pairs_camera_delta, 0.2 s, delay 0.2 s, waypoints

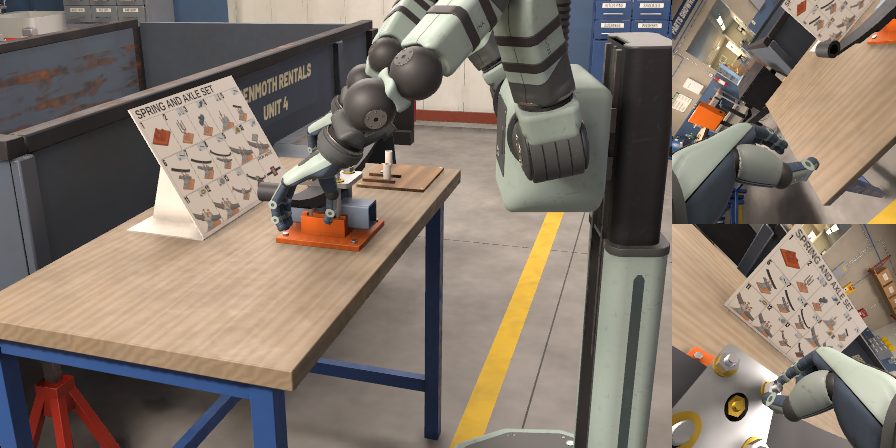R -28 -126 1676, 1 94 35, -79 -21 57, 7, tips 16 25 104, 13 50 105, 6 38 53, -9 36 47. L -37 -3 1164, 3 94 34, 94 9 -33, 40, tips 37 -22 103, 17 -75 105, 6 -75 107, -11 -74 102. Base. Camera 1388, -3 -94 -34

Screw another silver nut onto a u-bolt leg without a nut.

R: position x=-2 y=+2 z=-3 rotation rx=+0.8 ry=+7.4 rz=+2.9 grip=-7 thumb thumb_x=+2 thumb_y=+18 thumb_z=-7 index index_x=+4 index_y=-19 index_z=-8 middle middle_x=+0 middle_y=+0 middle_z=+0 ring ring_x=+0 ring_y=+0 ring_z=+0 | L: position x=-1 y=+1 z=+0 rotation rx=+0.1 ry=-0.1 rz=-0.1 grip=+1 thumb thumb_x=+0 thumb_y=+0 thumb_z=+0 index index_x=+0 index_y=+0 index_z=+1 middle middle_x=+0 middle_y=+1 middle_z=+0 ring ring_x=+0 ring_y=-1 ring_z=+0 | base forward=+0 left=+0 turn_left=+0.0
